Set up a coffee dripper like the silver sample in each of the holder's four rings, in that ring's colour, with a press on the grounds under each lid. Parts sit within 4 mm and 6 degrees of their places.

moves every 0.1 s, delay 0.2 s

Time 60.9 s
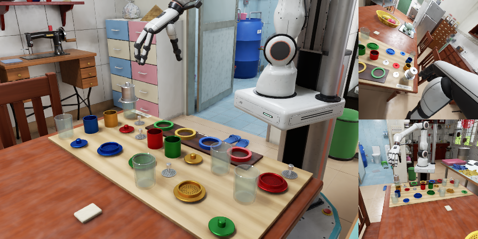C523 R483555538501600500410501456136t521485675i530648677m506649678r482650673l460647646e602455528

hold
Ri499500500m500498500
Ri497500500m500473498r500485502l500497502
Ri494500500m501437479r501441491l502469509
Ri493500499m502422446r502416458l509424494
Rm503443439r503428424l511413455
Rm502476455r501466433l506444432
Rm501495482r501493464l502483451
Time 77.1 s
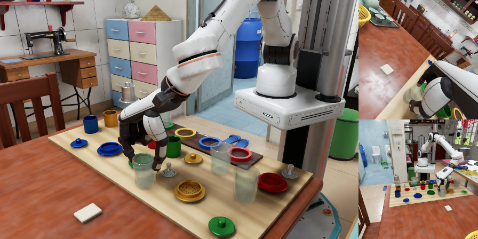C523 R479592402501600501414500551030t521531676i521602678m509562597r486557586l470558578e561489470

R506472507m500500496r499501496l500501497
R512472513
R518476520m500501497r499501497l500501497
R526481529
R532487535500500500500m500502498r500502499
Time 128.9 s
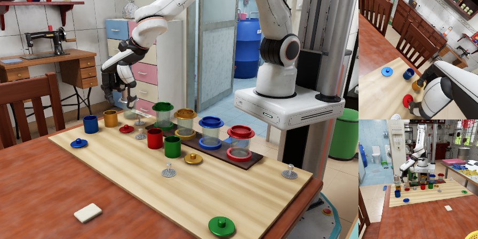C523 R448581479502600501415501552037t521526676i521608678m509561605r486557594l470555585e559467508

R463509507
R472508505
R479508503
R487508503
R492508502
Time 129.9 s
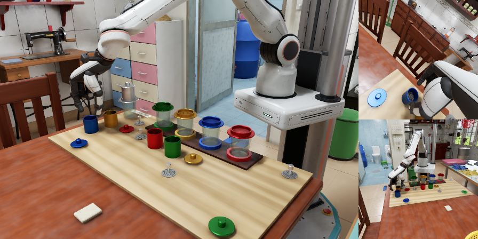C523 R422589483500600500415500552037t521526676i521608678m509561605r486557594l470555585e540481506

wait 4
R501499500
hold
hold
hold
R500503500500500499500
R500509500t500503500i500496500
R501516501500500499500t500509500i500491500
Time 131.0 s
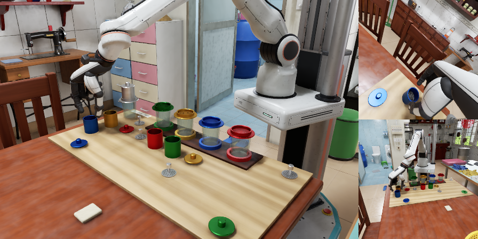C523 R422590483500600500415500552037t521526676i521608678m509561605r486557594l470555585e540481505

R501519501t500512500i500487500
R501514501t500507500i500492500
R501507501i500495499m500500499r500500499l500500499
Rt501507498i501491497m500500496r500500496l501500496
Rt501511498i501488497m500499495
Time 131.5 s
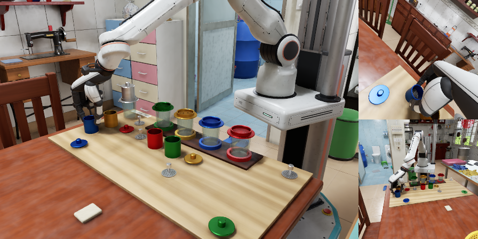C523 R422598483501600500415501552026t521533677i521600679m509561605r486557594l470555585e537484504

Rt501511497m500500495r500500496l501501496
Rt501513498i501487498m500500495r500500496l501501496
R501499500m500500495r500500496
R501494500m500500496r500501496l501501497
R502488500m500500496r500501496l500501497
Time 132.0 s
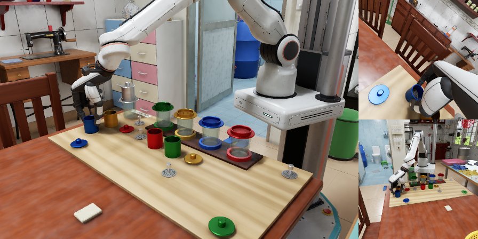C523 R422598483501600500415501552025t521534676i521599678m509561598r486557588l470556579e537484504

R507479498m500500496r500501496l500501497
R515474496m500500496r499501496l500501497
R527474493
R538477490m500502498r499502498l500501498
R545481487
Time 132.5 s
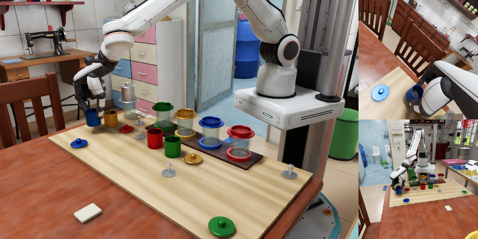C523 R427589482501600500414501552025t521534677i521599678m509561592r486558582l470558574e542480505

R549483485
R550486485t500512497m500501499r500502498l500501499
R552487485
R552488485
R552488485
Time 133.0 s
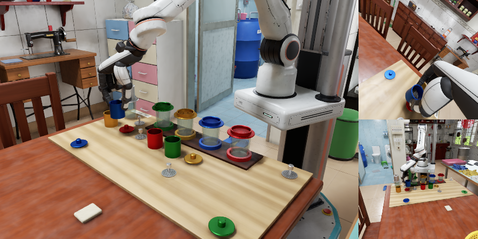C523 R452580474500600500415500552026t521534677i521599678m509563590r486560580l469560572e560467507

R551488485
R552488485
R552488486
R552488486
R552487485
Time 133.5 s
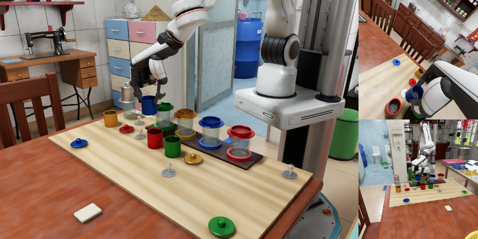C523 R479573465499600500415499552026t521534676i521599678m509564589r486561579l469560572e578459511

R552488485
R550489485
R549490486
R545493487499499499500
R538498489
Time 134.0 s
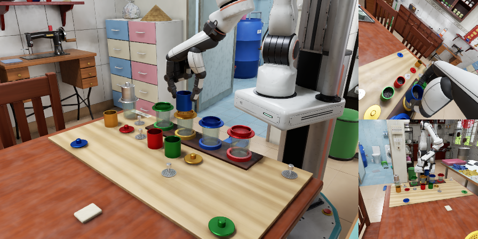C523 R507566456499600501415499552026t521534676i521599678m509564589r486561579l469560572e591456519

R530503491500500498500
R522507494
R514510496
R506510498
R502508500
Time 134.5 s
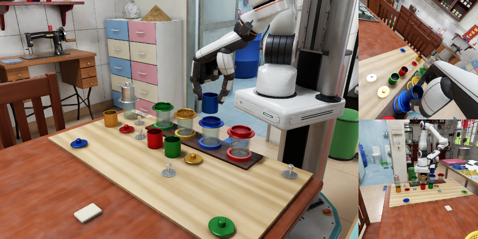C523 R524567451498600500414498552026t521534676i521599678m509564589r486561579l469560572e595455522

R501504501
R500502501
hold
hold
hold
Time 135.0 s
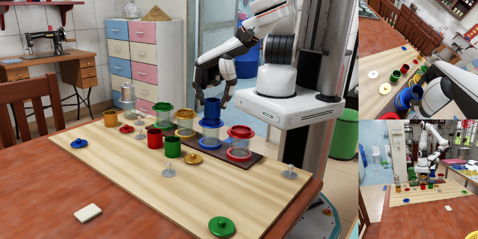C523 R525571451500600500414499552026t521534676i521599678m509564589r486561579l469560572e594455520

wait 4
R499502502
R498505503t501509498i502491498
R498509502t500503500i500497500
R499511501t500499500i500501500
R500508501t500499500
R500503501t500498500i500502500
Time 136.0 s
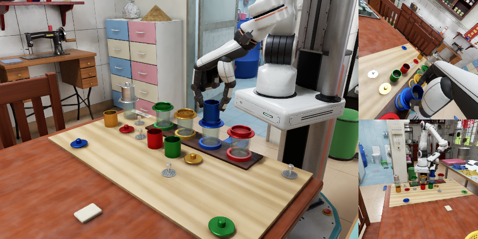C523 R525572451500600500414500551027t521533676i521599678m509564589r486561579l469560572e594455519

R500501501t500498500i500502500
R500500501t500494500i500507500m500499502r500499502l500499502
Ri500505500m500499508
Rt500497500m500499508r500497509l500498506
R500498501t501500500m500500509r500498506l501497508
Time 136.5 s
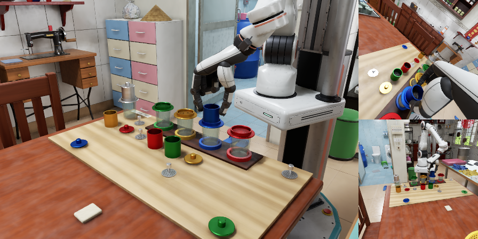C523 R525576451500600500414500552032t521530676i521603679m509563590r486561580l469560572e593456517

R500492501m500500508l501498505
R500485501t501499500i501501499m500499507r500500503l501500502
R497480500t500499500m500500503l501500502
R492480498500499500500i500501500m500500502r500500503
R480486493500494500500r500500503l500500502
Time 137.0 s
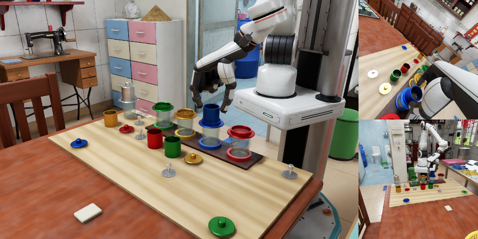C523 R525572451500600500414500552036t521527676i521606678m509562603r486558587l469557580e594455519

R468494488500489500500r500500503l500500502
R460502484500485500500r500500503
R458508484500484500500
R462517486500483501500l501499501
R469525488499484502500
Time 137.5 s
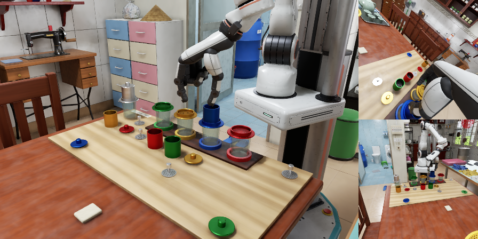C523 R512567446501600501408501538038t521526676i521608678m509562605r486558592l469556583e591456517

R479529492498486502500
R487529495498488502500
R494526498499491502500
R497521500499493501500
R499516501
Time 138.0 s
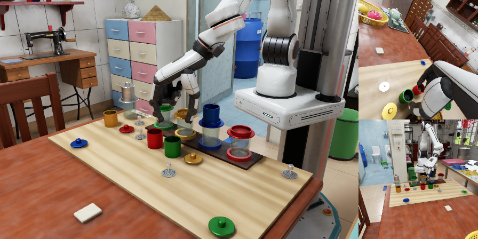C523 R497580440501600501401501511038t521526676i521608678m509562605r486558593l470556584e583458509

R501512501499499501500
R501508501
R500504501
hold
R501500501
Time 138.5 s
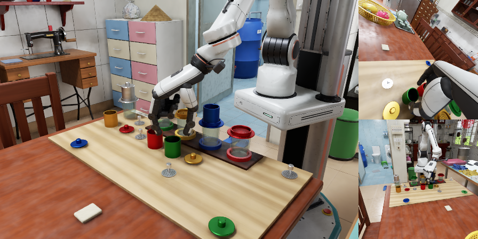C523 R496589439500600500400500504038t521526676i521608678m509562605r486558593l470556584e580460506

hold
hold
hold
R500504501
R500509501501500500500t500503500i500496500
R500516502t500509500i500491500
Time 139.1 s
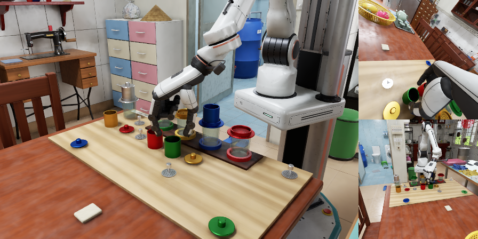C523 R496589439500600500400500505038t521526676i521608678m509562605r486558593l470556584e580460506

R500519501t500512500i500487500
R500514501t500511500i500493500
R501506501t500502500i500496499
R501502501t501506498i502491497m500500496r500500496l500501497
Rt501510497i502486496l501500496
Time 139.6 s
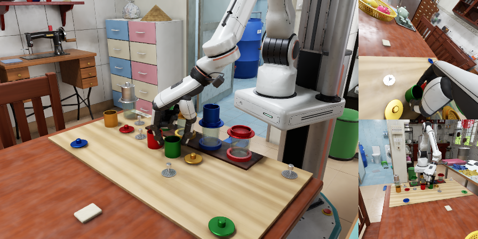C523 R496597440500600501400500505026t521533677i521600679m509562605r486558593l470556584e577462502

Ri501488498m500500495r500500496l501501496
Rt501512498m500500495r500500496l501501496
R500499501r500500496
R500495501m500500496r500501496l500501497
R500489502m500500496r500501496l500501497
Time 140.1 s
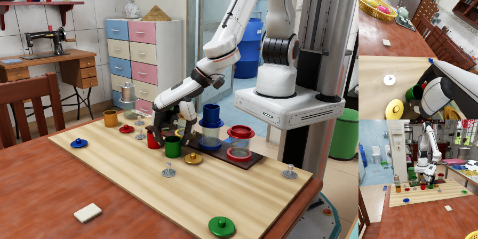C523 R496598440500600501400500504026t521533676i521598678m509562599r486557589l470557580e576462501

R500479503
R500470505i502488497m500500496r499501496l500501497
R499463511500501500500m500500496l500501497
R497462518500502499500
R495465526500502499500m500501497r500502498
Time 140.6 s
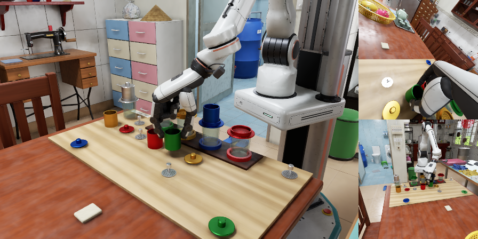C523 R496590440500600501400500505026t521533676i521599678m509562593r486558583l470558575e580460506

R493470534500503500500
R492478541500503500500
R491484546500503500500
R490488549500503500500
R491490547
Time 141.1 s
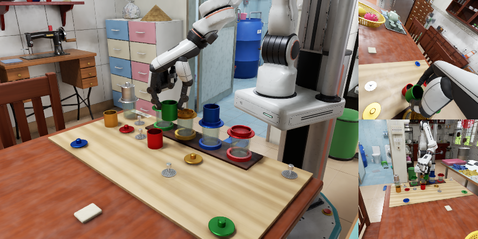C523 R493573456500600500400500509026t521533676i522598678m509563589r486560580l469559573e590456521

R492493542501502500500
R493496536501503501500
R494499528
R496501521
R497504515
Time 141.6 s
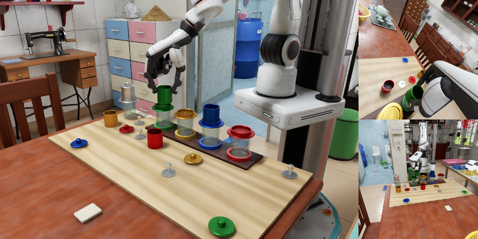C523 R488568479500600499401500513026t521533676i522598678m509563589r486560580l469559573e599455529

R498505510
R500505504
R500503502
R500502501
hold
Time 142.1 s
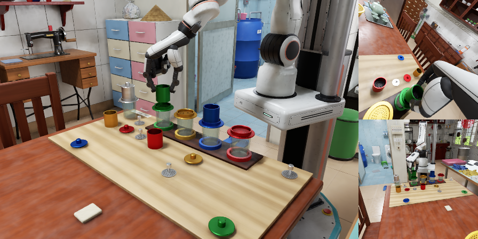C523 R487570486500600500401500514026t521533676i522598678m509563589r486560580l469559573e600455530

hold
hold
R500501500
R500504500t502509498i501492498m500501500
R500509500t500503500i500497500m500501500
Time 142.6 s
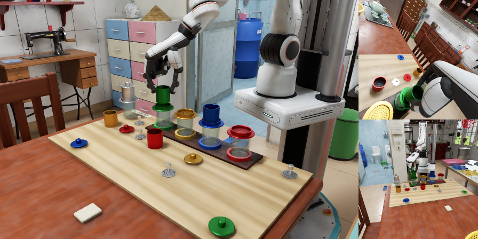C523 R487571486500600500401500514026t521533676i522598678m509563589r486560580l469559573e599455530

R500512500t500499500i500501500m500499500
R500509501t499499500i500501500m500499500
R500504501t500498500i500502500
Rt500498500i500502500
Rt500495500i500505500m500500503r500499502l500499502
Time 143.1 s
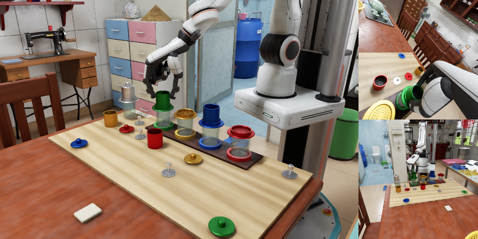C523 R487576486500600500401500514029t521531677i522600678m509563589r486560580l469559573e597455528

Rt500496500m500499508r500498506l500498505
Rm500499512r500498505l500498504
R501498501m500499510r500498510l501498508
R501492501m499500508r500499507
R500484501t500499500i500502500r500499506l501499506
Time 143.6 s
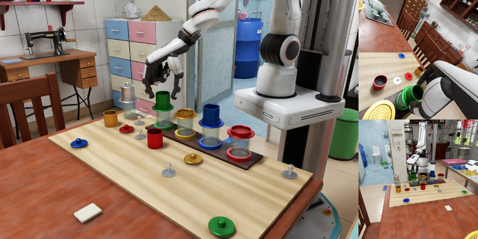C523 R487576486500600500401500514035t521527677i521605678m509562599r486558585l469557577e596455528

R497473501m500500503r500500503
R493469502t500499500i500501500
R484476504m500500501
R474488505l500500501
R463504507
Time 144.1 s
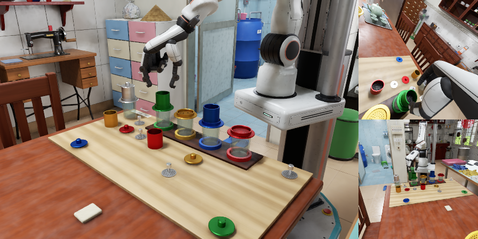C523 R484564487499600500401499514037t521526677i521607678m509561605r486557593l470556584e601455531

R456515508
R453522510
R453524510
R455526510
R457525509
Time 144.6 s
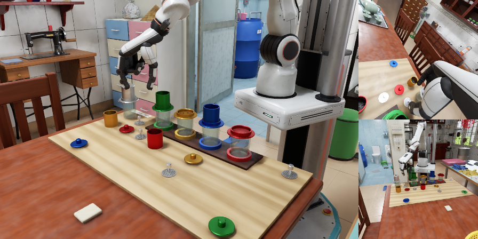C523 R462570491501600500401501514037t521526677i522607678m509561605r486557594l469555585e584456524

R462523508500501502500
R468521507
R476518506
R482514504
R489512503
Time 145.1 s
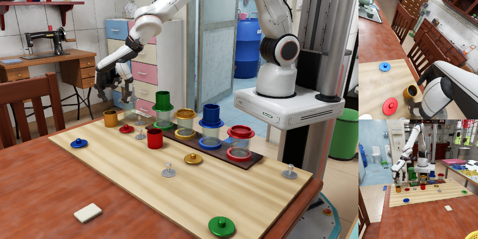C523 R442583495502600500401502514037t521526677i522607678m509561605r486557594l469555585e561463519

R494509501
R497506501
R499504501
hold
R501500500
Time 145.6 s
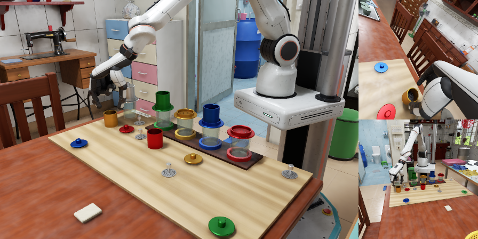C523 R437589496500600500401500514037t521526677i522607678m509561605r486557594l469555585e554467518

hold
hold
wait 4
R502499500
hold
hold
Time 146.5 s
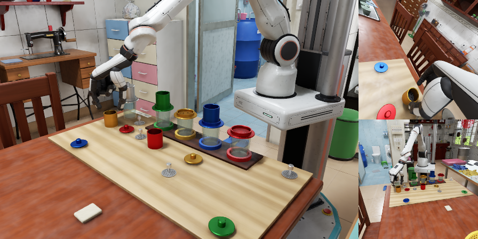C523 R437590496500600500401500514037t521526677i522607678m509561605r486557594l469555585e554467518

hold
R500504501500500499500
R500509500t500503500i500498500
R500516500500500499500t500509500i500492500
R501519500t500512500i500488500
R501514501t500511500i500488500
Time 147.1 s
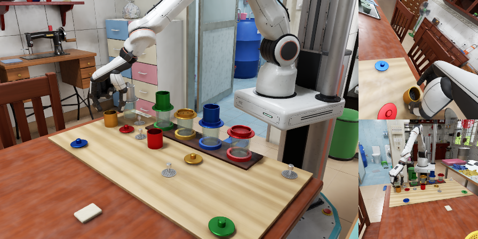C523 R437593496501600500401501514036t521527677i522606678m509561605r486557594l469555585e553468517

R501505501t500501499i500498499l501500499
R501502501t501506498i501495498m500500497r500500497l501500497
Rt501511497i501490497m500500495r500500496l501501496
Rr500500496
Rt501511498m500500495r500500496l501501496
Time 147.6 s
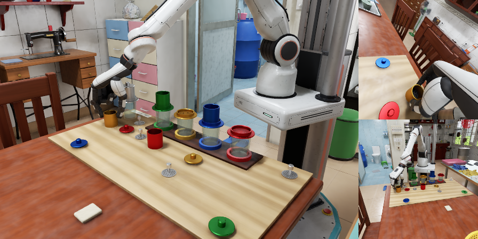C523 R437598496501600500401501514026t521533676i522600677m509562604r486557592l470556583e550470517

R501499501i501490498m500500496r500500496
R501494501m500500496r500500496l501501497
R502487500m500500496r500501496l500501497
R502476500t501511498m500500496r499501496l500501497
R503466499m500500496r499501496l500501497
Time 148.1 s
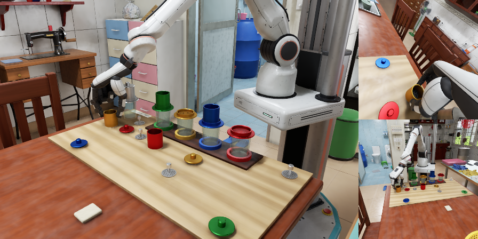C523 R437597496502600500401502514025t521534676i521600677m509562596r486557586l470557578e550470517

R508457498m500501496r499501497l500501497
R513452495
R519455493m500502498r500502498l500501498
R525460490
R532469488
